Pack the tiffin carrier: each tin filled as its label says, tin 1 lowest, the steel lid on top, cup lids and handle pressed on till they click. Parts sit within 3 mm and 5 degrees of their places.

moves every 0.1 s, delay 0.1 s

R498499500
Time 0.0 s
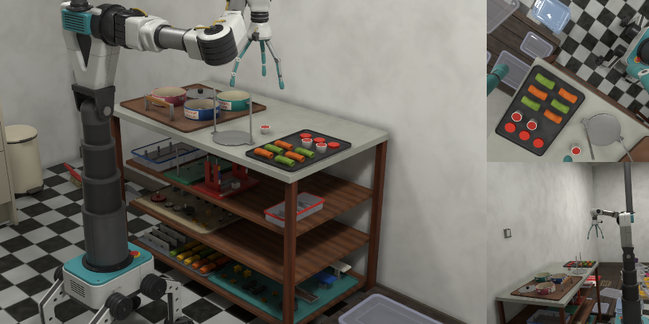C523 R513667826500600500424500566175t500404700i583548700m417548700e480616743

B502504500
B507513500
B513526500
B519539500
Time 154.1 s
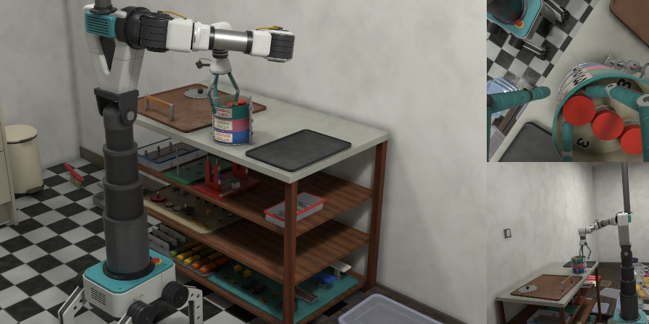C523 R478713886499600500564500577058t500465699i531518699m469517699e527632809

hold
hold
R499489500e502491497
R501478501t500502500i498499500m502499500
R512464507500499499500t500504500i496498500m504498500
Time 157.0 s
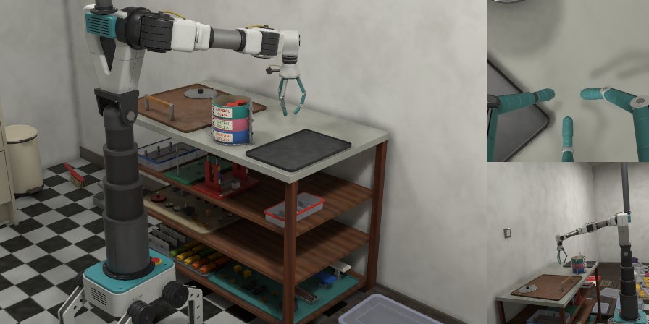C523 R545729927500600500547500588042t500472700i523513700m477513700e515637841

B504526500
B505533500
B507540500
B508546500
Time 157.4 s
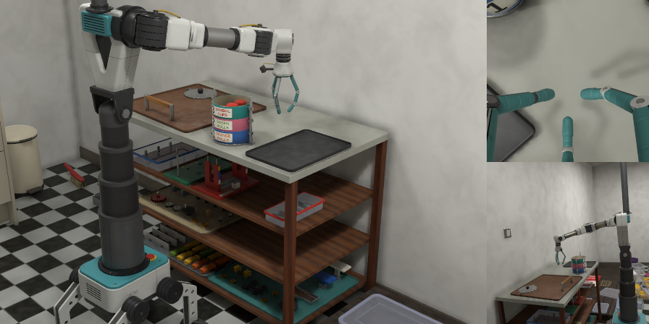C523 R536729937500600500547500588042t500472700i523513700m477513700e506637852

B509551500
B509556500
B510561500
B511565500
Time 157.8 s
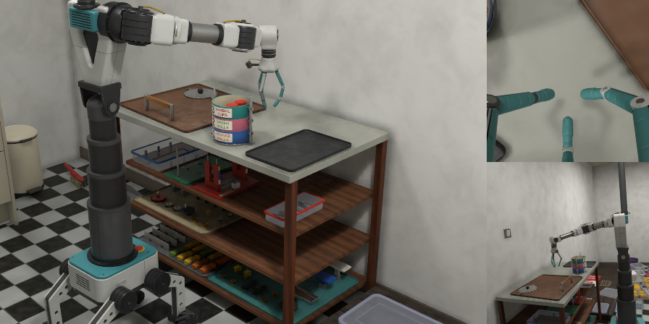C523 R521729955500600500547500588042t500472700i523513700m477513700e491637870

B512568500
B512571500
B513573500
B513574500
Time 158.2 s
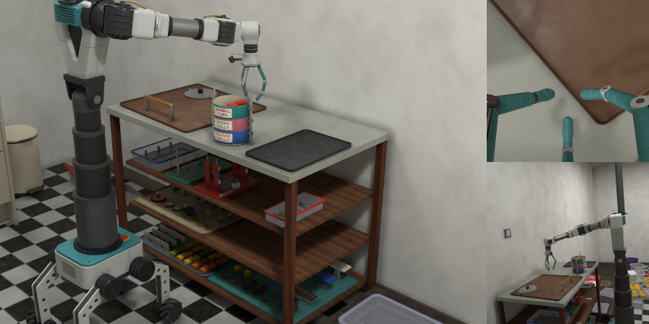C523 R502729978500600500547500588042t500472700i523513700m477513700e473637893

B513575500
B512574500
B512573500
B512571501
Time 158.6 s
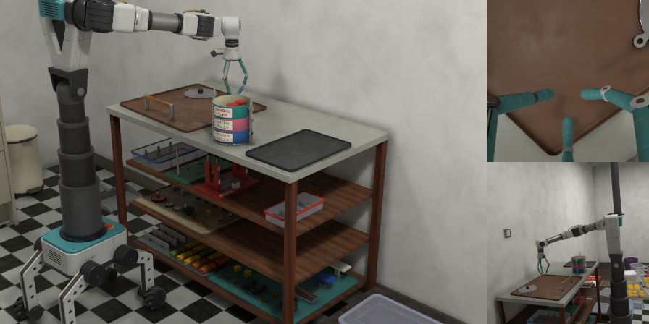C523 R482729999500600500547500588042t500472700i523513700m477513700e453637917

B512568501
B511564500
B510560500
B509555500
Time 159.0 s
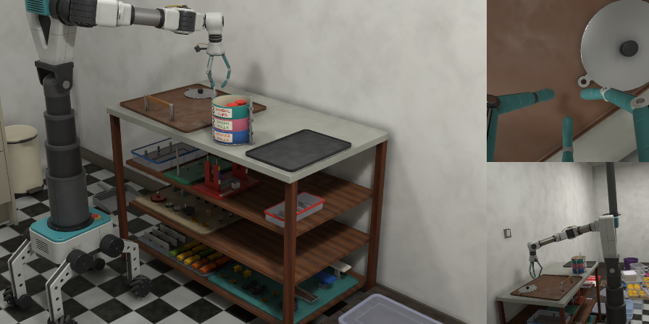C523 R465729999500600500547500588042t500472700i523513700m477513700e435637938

B509550500
B508544500
B506538500
B505531500
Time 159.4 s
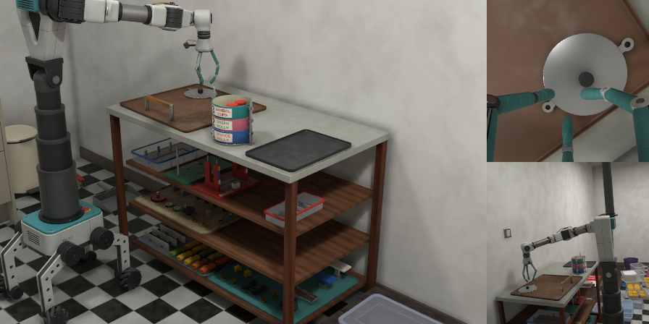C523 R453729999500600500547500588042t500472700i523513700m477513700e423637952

B504524500
B503516500
B501509500
hold
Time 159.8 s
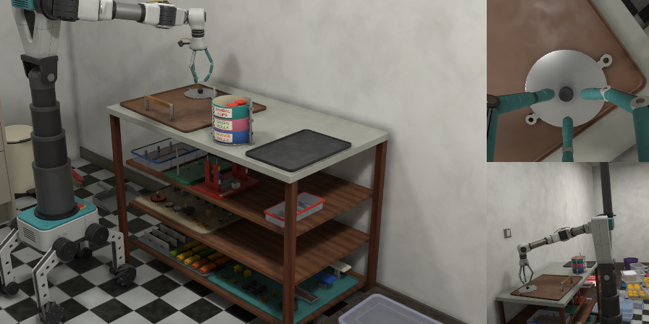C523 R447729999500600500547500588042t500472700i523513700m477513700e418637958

hold
hold
hold
hold
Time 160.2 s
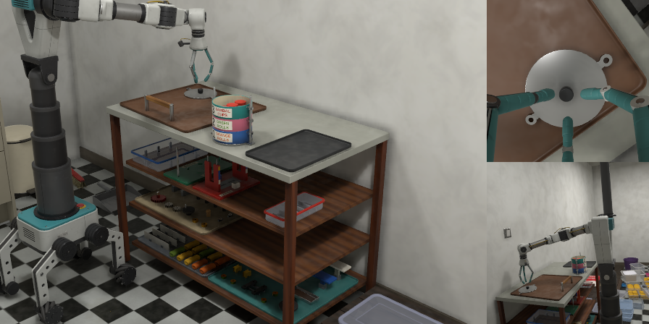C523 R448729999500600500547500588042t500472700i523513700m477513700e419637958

hold
hold
hold
hold
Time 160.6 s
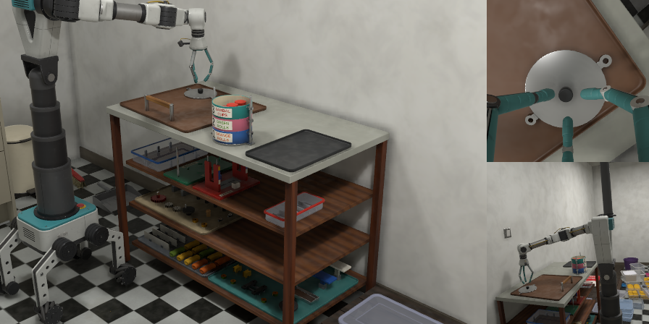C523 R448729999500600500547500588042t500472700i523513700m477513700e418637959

hold
R499507499
R500515498
R501525497
R502529497
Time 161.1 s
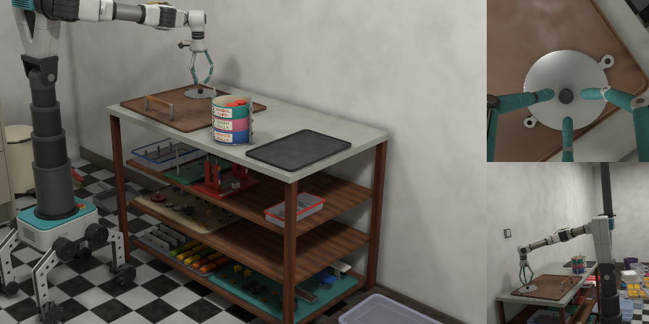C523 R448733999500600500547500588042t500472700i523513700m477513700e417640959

R501528498
R501522498
R499513499
hold
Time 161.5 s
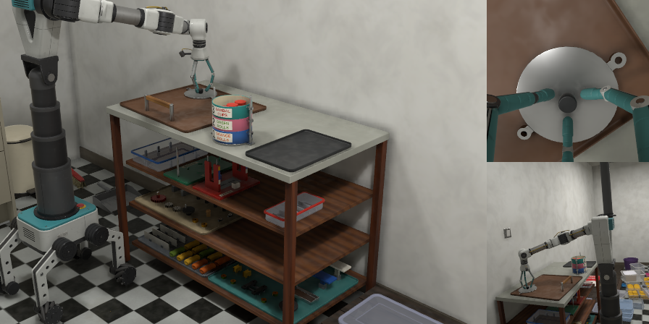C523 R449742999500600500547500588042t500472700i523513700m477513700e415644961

hold
Rt500503500i497498500m503498500
Rt500509500i492495500m508495500
Rt500513500i489494500m511494500
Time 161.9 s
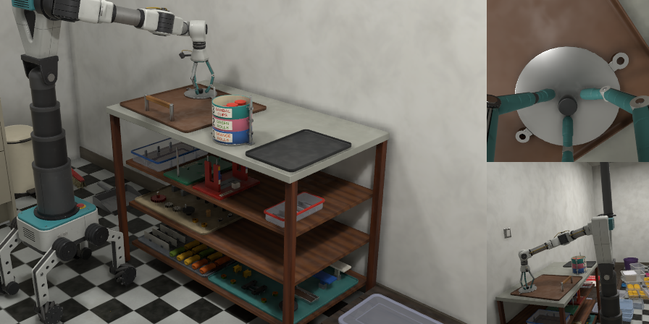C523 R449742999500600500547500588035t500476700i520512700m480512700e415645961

Rt500504499i495498499m505498499
Rt500512496i485492494m515492494
Rt500521492i473484488m526484488
Rt500527489i466480483m534480483
hold
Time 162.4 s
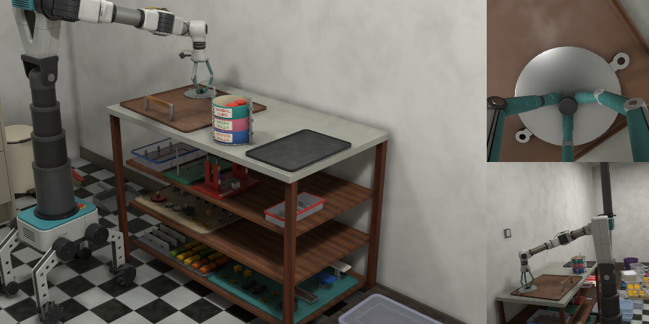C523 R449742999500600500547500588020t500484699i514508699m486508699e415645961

Rt500525490
hold
Rm533481484
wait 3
R498497500
hold
hold
R499488497
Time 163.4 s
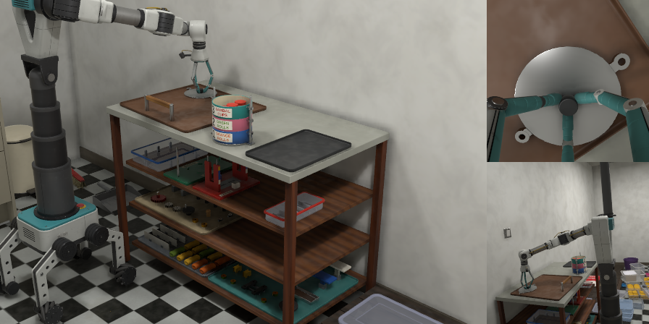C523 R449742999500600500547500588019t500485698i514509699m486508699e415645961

R500478492
R505465477e520481471
R508458462e526477454
R513455446500499500500e529475441
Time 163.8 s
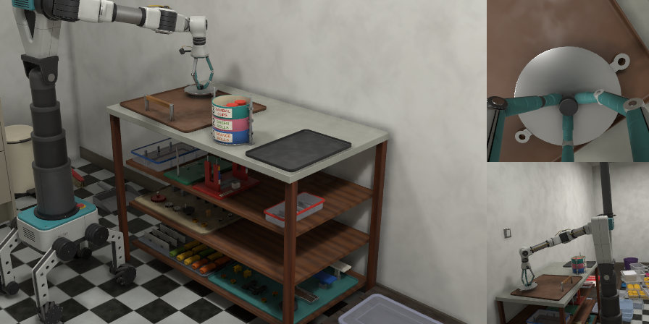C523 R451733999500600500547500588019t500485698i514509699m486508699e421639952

R514456438t500524491i467479483m533482483e526477436
R516459434500498501500e521478434
R516461433499498501500
R516463432499497501500
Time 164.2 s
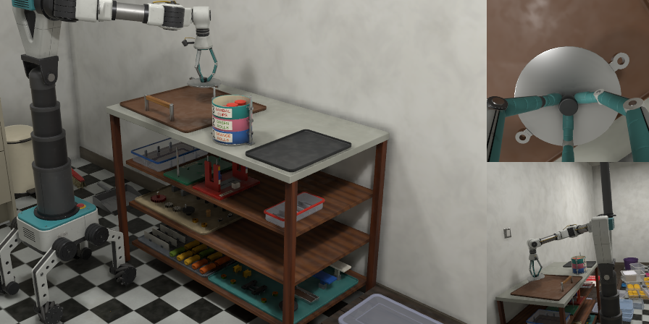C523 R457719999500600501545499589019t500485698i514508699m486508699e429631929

R516464432
R516466431500498500500
R517467430500498500500
R517469429e494485439
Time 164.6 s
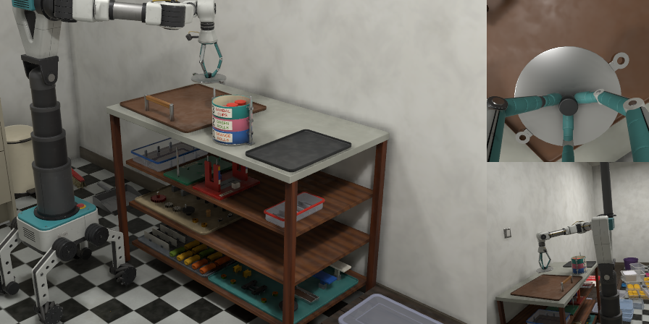C523 R463708993500600501543499590019t500485698i514508699m486508699e431626906

R517469429499497500500e491486443
R517470430e488488445
R517472429499497500500e486490448
R517473429e483491449
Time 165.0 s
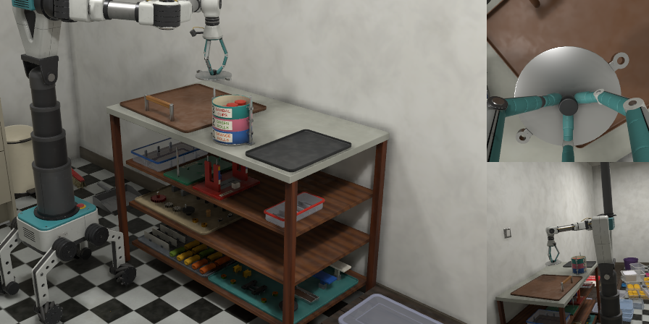C523 R470699968500600500540499592019t500485698i514508699m486508699e427622886

R517474428499498500500
R517475428500498501500
R518476427500497501500
R518478427
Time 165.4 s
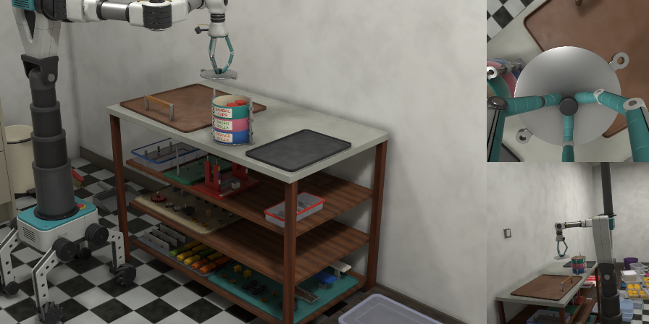C523 R476691944500600501537499593019t500485698i514508699m486508699e420619870

R518480426499498500500
R518484426499498499500
R518488425499498499500
R517496428
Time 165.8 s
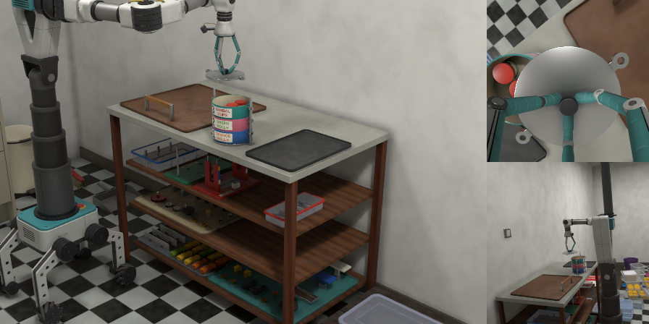C523 R483685918500600500535500594019t500485698i514508699m486508699e413618858

R515504435499499500500
R511512453
R506515472500499500500
R501512488
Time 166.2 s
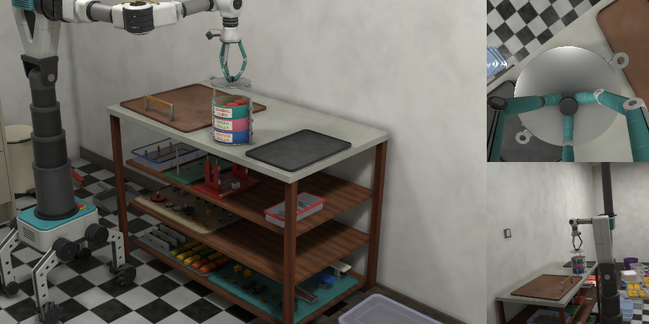C523 R488689900499600500534500594019t500485698i514508699m487508699e409618852

hold
hold
R498498500499500499500
hold
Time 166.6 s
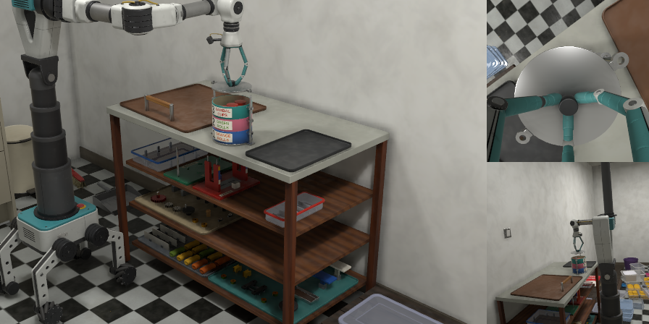C523 R489691899500600500534500594019t500485698i514508699m487508699e408618851

hold
R498504500501500500500t500523492m533481484
R499510499502500501500
R499514499
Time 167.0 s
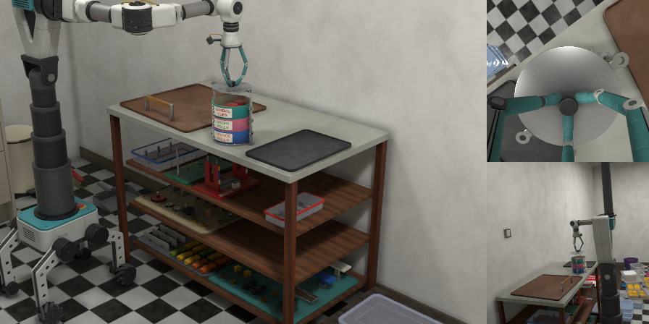C523 R489692899500600501534500594019t500484698i514508699m487508699e408618851

R499513499502500500500
R498508500
hold
hold
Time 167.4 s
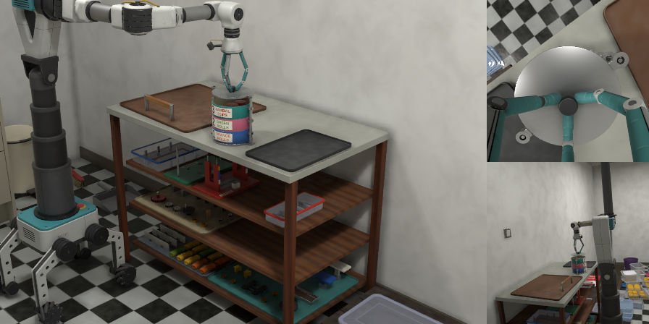C523 R489696899500600502534498594019t500484698i514508699m487508699e408618851

hold
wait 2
R498506500
R498514500
R498519500
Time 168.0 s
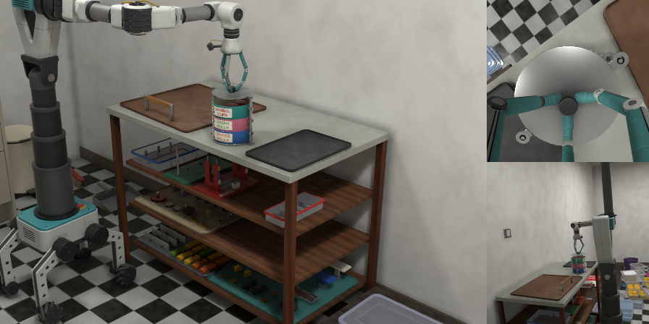C523 R489698899500600502534498594019t500484698i514508699m487508699e408618851

R499518501t500518494i474484488m525486489
R498512500t500506498i491495497m509495497
Rt500499500i501500500m499500500
Rt500499500i501501500m499501500
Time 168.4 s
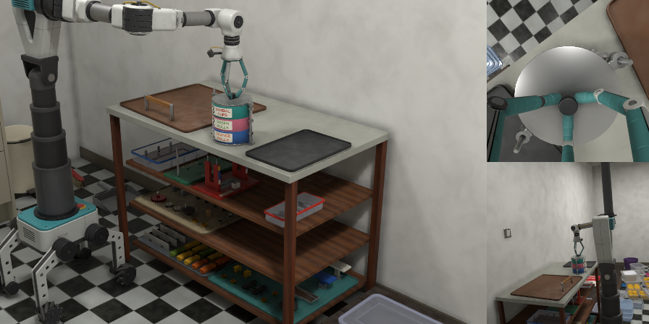C523 R489704899500600502534498594021t500483698i515508699m486508699e408618852

Rt500498500i501501500m499501500
Rt500498500i501501500m499501500
Rt500494500i505503500m495503500
Rt500493501i506503500m493503500
hold
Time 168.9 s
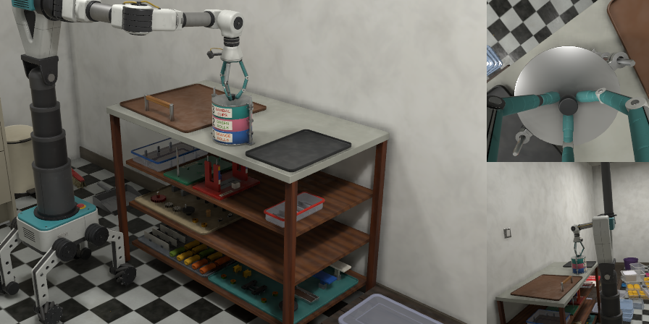C523 R489704899500600502534498594031t500478699i519511699m482511699e408618852

hold
Rm499501500
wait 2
R498488501
R495477503500501500500t500497500i502501500m498501500
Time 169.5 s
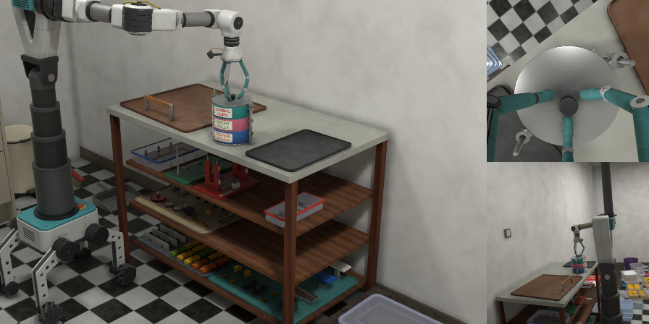C523 R489704899500600502534498594039t500474699i523513699m477513699e408618852

R484465513500503500500e498501497
R470462526499505500500t500498500e495501493
R455470539499507500500e494501492
R446481549499509500500e495500493
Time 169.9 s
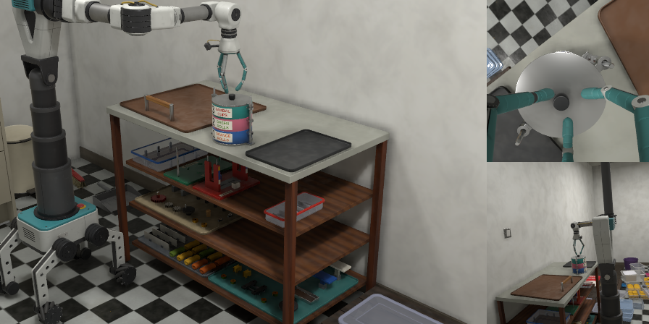C523 R483694904500600502537498593044t500472699i525514699m475514699e406618849

R440495553500510501500e498500497
R439503554500511501500e501500501
R439509554500511501500e505501505
R439512554500512501500e508501509
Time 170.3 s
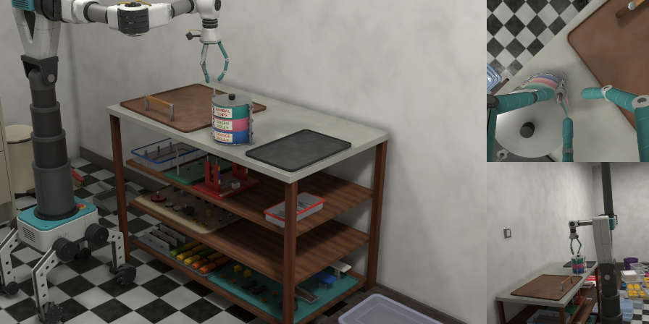C523 R463692922501600501548499588044t500472699i525514699m475514699e406618849

R439516553500512501500e511502513
R440518553500512501500
R440520553500512501500
R441522553500511500500
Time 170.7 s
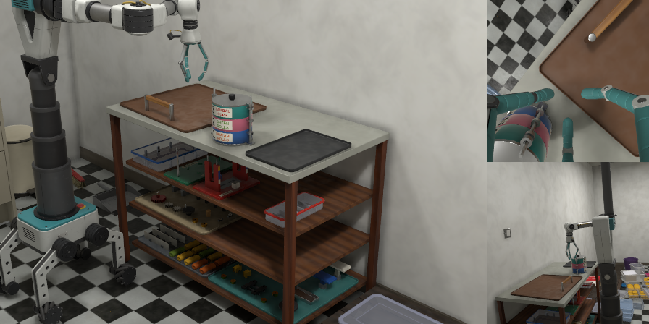C523 R443698940500600500560500580044t500472699i525514699m475514699e411619855

R441524552500511500500
R442526551500510500500
R444527548501510501500e524509543
R449528545501508501500e522510544
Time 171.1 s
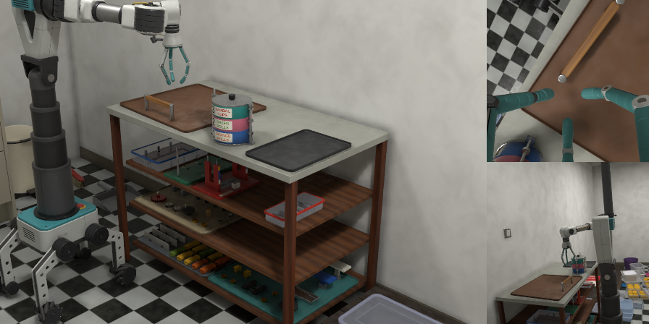C523 R423706957501600499569500572044t500472699i525514699m475514699e420623869

R460525534501506500500e516509536
R472521523501504500500e509512524
R485513511e503508509
hold
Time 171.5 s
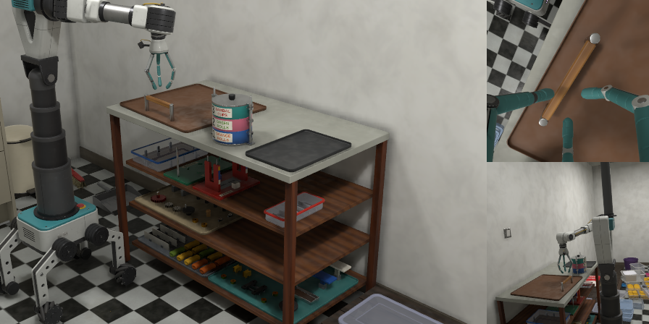C523 R411715969500600500574500567044t500472699i525514699m475514699e425626880

hold
hold
hold
R499507500
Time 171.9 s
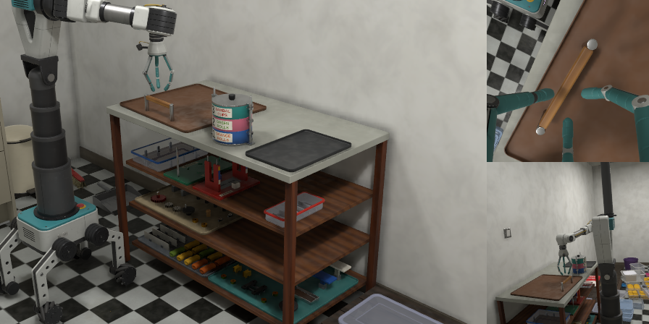C523 R410716969500600500575500567044t500472699i525514699m475514699e425627880

R499515499
R499526499
R499530499
R498528499
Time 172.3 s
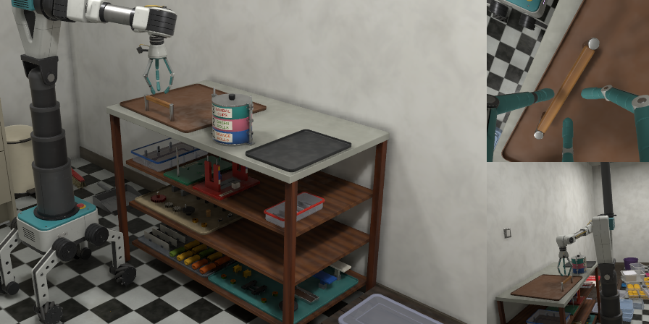C523 R410722969500600500574500567044t500472699i525514699m475514699e425629881

R499522499
R498513500500500500500
R499506500
hold
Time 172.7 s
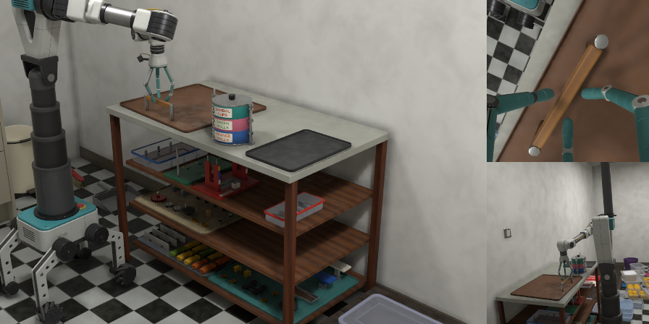C523 R410729969500600500574500567044t500472699i525514699m475514699e425632882

Rt500503500i497499500m502499500
Rt500508500i493496500m507496500
Rt500512500i489494500m510494500
Rt500512500i490494500m510494500
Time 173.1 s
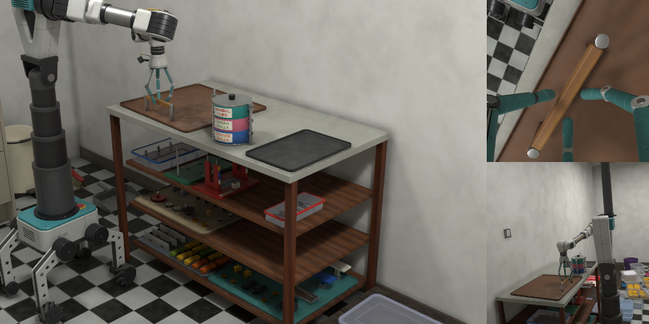C523 R410730969500600500574500567034t500477699i520512700m479512699e425632882

Rt500511500i491495500m510494500
Rt500505498i495496498m505497498
Rt500511495i489491494m510492494
Rt500516493i484487491m515488492
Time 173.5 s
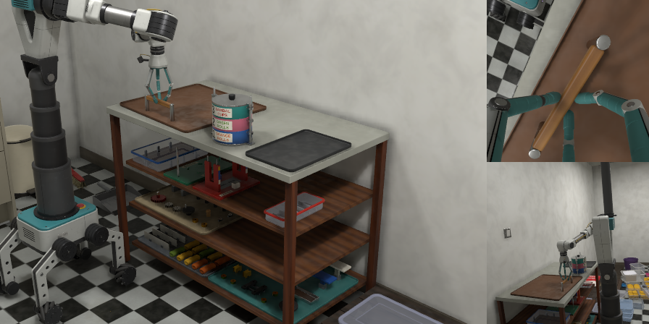C523 R410730969500600500574500567020t500482700i513509700m487509699e425632882

Ri487488493m512489494
Rt500520494i489487495m510488496
Rt500518494i492487496m507487496
Ri493486496m506487496
hold
Ri494485496m505486496
R498497500
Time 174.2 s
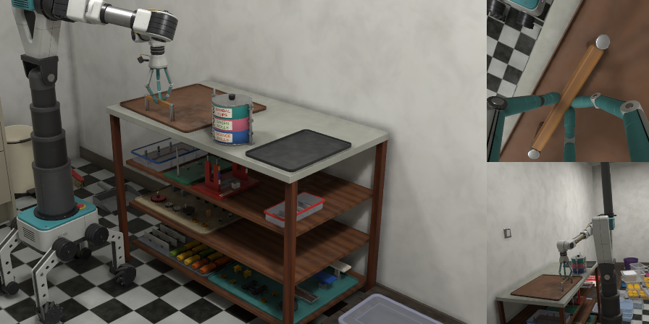C523 R410730969500600500574500567013t500482699i507507697m493507697e425632882

R498489500i495485495m504486496
R499478500
R500459499i496485496m504486497
R503444497500499500500
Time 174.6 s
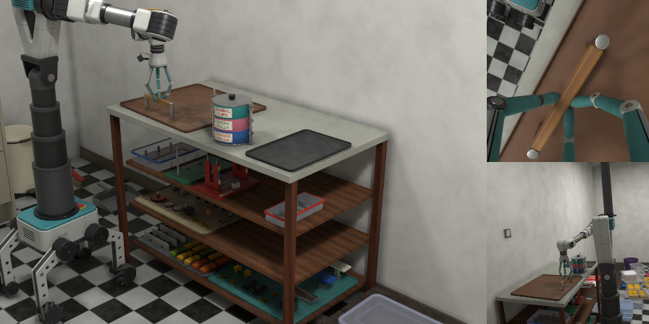C523 R410726969500600500574500567013t500481699i507506697m492506697e425630881

R510434490t500520493i498485497m503486497
R519433482499498500500
R529438473499498500500
R536444467499498500500
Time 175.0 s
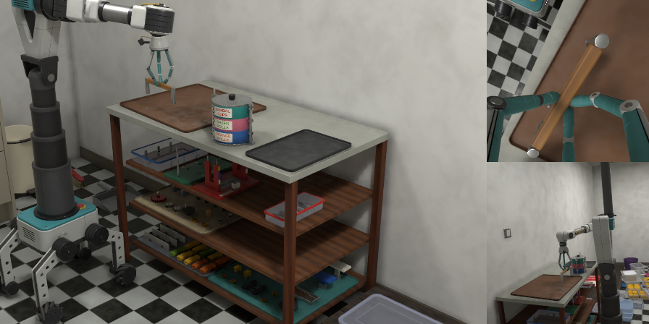C523 R415705965500600500573500568013t500481699i508506697m492506697e422622873

R542451462499498501500
R546457458499497501500
R549463456499497501500
R551467454499497500500
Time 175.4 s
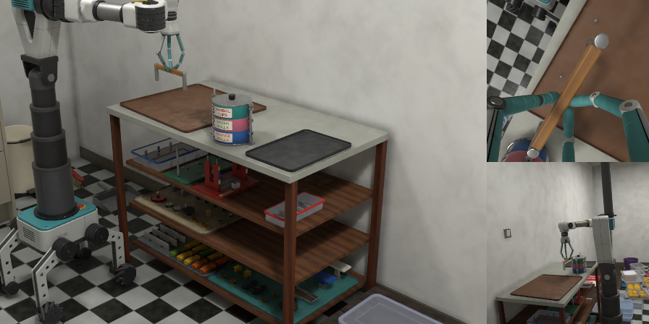C523 R430688952499600500571501570013t500481699i508506698m492506697e415618861

R552471453499497500500
R552473453499497500500t500521493m502486497
R553477452499497500500
R554480451499497500500
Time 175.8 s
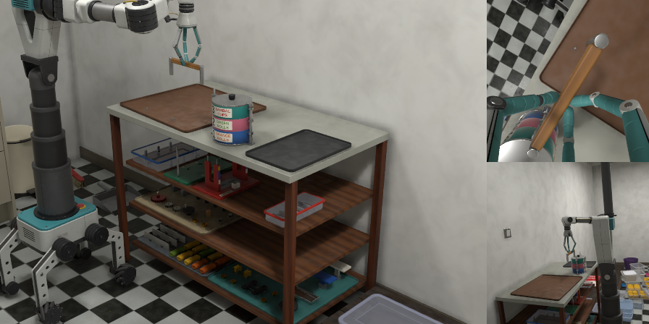C523 R448679936498600499569502573013t500481699i508506698m492506697e410617854

R555483451499497499500
R555486451499497499500
R555489450
R554494450499498500500
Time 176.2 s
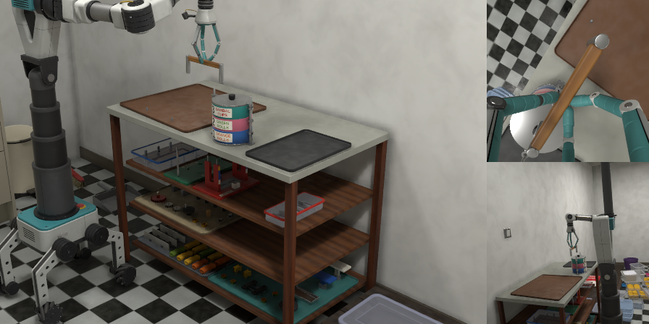C523 R468674920498600499566502575013t500481699i508506697m492506697e409617852

R552500452499498500500
R547507457499498500500
R535512468499498499500
R521514480
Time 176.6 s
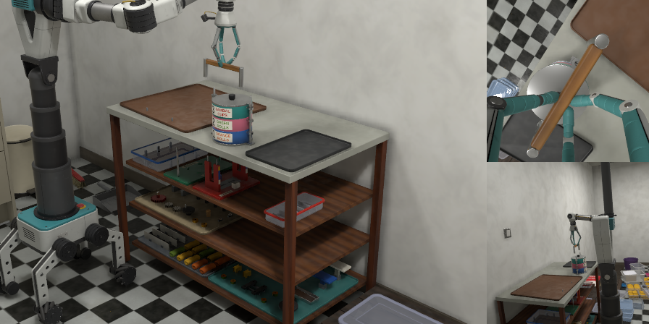C523 R486675904496600499564504576013t500481699i508506697m492506697e411617855

R508510491t500522492i498486497
hold
hold
hold
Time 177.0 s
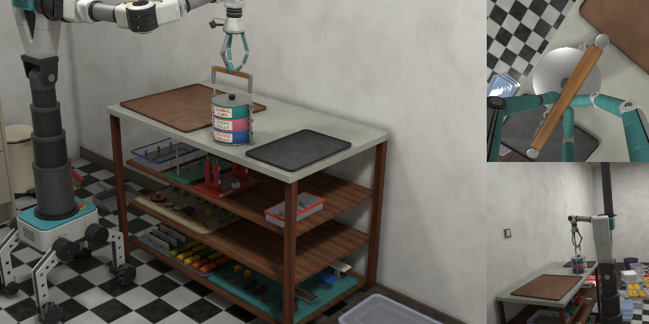C523 R490678900497600498564503577013t500481699i508506698m492506697e411617856

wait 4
R498498501
hold
hold
R498504501500500499500
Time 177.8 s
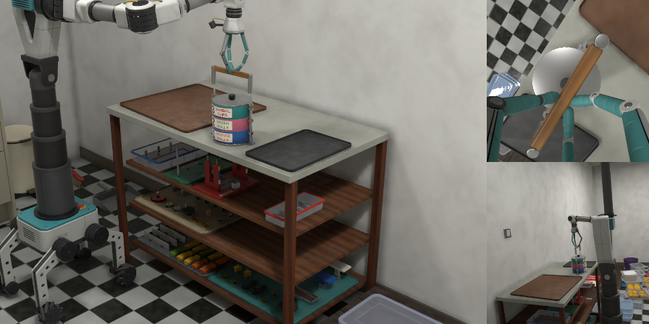C523 R490678900497600498564503577013t500481699i508506698m492506697e412617856

R498509501
R498513500
R498512500
R498507500
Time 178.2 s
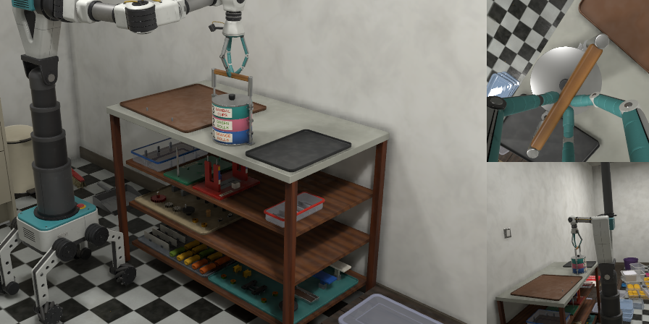C523 R490683900498600498564503577013t500481699i508506698m492506697e411618855

Rt500520494i486491493m513491493
hold
hold
R498504500
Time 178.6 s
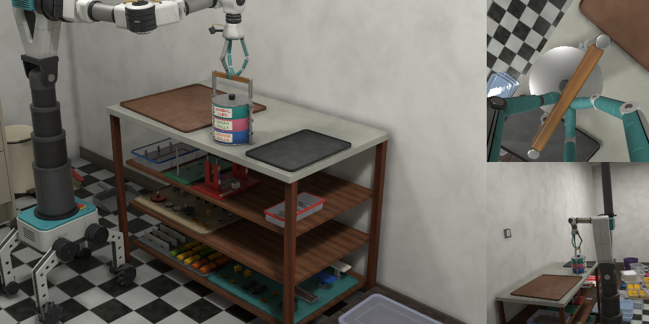C523 R490684900498600498564503577011t500482699i505508697m495508696e411618855

R498509500
R498513500
R498512501t500514496i492491496m508492496
R498507501t500505499i497497499m503497499
